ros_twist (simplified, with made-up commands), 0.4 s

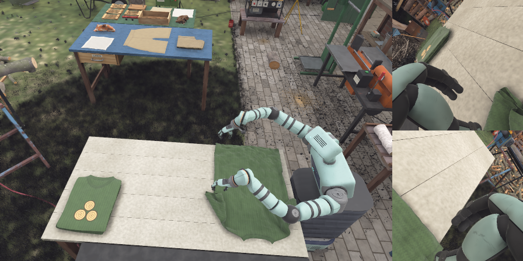R 732 -213 136, -3 -1 -100, 100 5 -3, 41, tips 13 13 105, 17 66 105, 4 67 105. L 779 188 144, 10 0 -100, -99 6 -10, 45, tips 13 -10 104, 18 -68 105, 4 -68 105. Base. Camera 929 903 1372, 0 -69 -73, -100 -5 4

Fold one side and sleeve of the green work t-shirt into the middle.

right_twist: {linear: {x: 0.079, y: 0.017, z: -0.088}, angular: {x: 0.00, y: -0.03, z: -0.09}}
right_gripper: {position: 0.040}
right_thumb: {thumb_x: 0.000, thumb_y: 0.002, thumb_z: 0.000}
right_index: {index_x: 0.000, index_y: 0.000, index_z: 0.000}
right_middle: {middle_x: 0.000, middle_y: -0.003, middle_z: 0.000}
left_twist: {linear: {x: 0.093, y: -0.021, z: -0.085}, angular: {x: -0.02, y: -0.06, z: 0.11}}
left_gripper: {position: 0.040}
left_thumb: {thumb_x: 0.000, thumb_y: -0.001, thumb_z: 0.000}
left_index: {index_x: 0.000, index_y: 0.002, index_z: 0.000}
left_middle: {middle_x: 0.000, middle_y: 0.005, middle_z: 0.000}
cmd_vel: {linear: {x: 0.000, y: 0.000}, angular: {z: 0.000}}
